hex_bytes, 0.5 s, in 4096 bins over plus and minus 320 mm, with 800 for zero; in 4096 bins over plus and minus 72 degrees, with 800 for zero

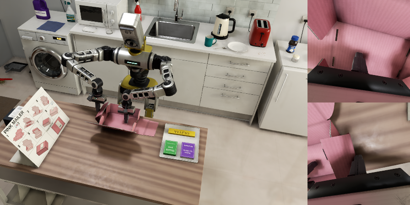R -350 1295 1407, -5 99 -14, -97 -1 25, 0. L -153 1357 1361, -5 98 -19, -97 0 25, 0. Base. Camera 1373, 2 65 76, 100 -3 0

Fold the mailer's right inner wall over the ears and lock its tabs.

80C89B867AFB8758A09F5800800800800800800FE3800800800
